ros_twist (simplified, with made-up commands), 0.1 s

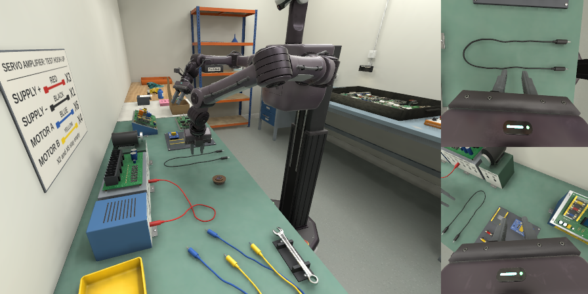R 554 -324 225, 55 39 -74, 58 -82 0, 32. L 508 28 76, -1 -39 -92, -100 4 0, 32. Base. Camera 662 891 505, -27 -87 -43, -96 29 0

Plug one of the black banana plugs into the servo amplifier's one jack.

right_twist: {linear: {x: 0.000, y: 0.000, z: 0.000}, angular: {x: 0.00, y: 0.00, z: 0.00}}
right_gripper: {position: 0.032}
left_twist: {linear: {x: -0.146, y: -0.108, z: -0.014}, angular: {x: -0.06, y: 0.02, z: -1.23}}
left_gripper: {position: 0.032}
cmd_vel: {linear: {x: 0.000, y: 0.000}, angular: {z: 0.00}}
